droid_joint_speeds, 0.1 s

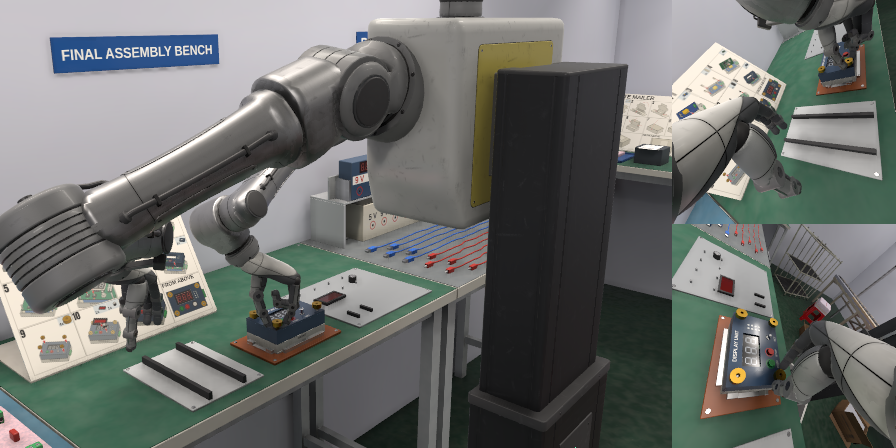R joints 77 4 -97 93 99 -94 -133, 389 70 874, -1 2 -100, -52 -85 -1, 10, tips 16 33 134, 17 70 135, 7 47 75, -11 44 67. L joints 8 73 -40 128 55 -41 2, 461 314 914, 0 0 -100, -64 77 0, 84, tips 11 -1 133, 26 -101 135, 7 -101 135, -11 -43 71. Torso joints 846. Base. Camera -498 898 1418, 64 -72 -28, -75 -66 0

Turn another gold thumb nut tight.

[0.10, -0.04, -0.18, 0.24, -0.30, 0.01, -0.40, 0.97, 0.000, 0.000, 0.000, 0.000, 0.000, 0.000, 0.000, 0.000, 0.000, 0.000, 0.000, 0.000, 0.01, -0.01, 0.00, 0.00, 0.00, -0.01, 0.00, 0.19, 0.000, 0.000, 0.000, 0.000, 0.000, 0.000, 0.000, 0.000, 0.000, 0.000, 0.000, 0.000, 0.000, 0.000, 0.000, 0.00]
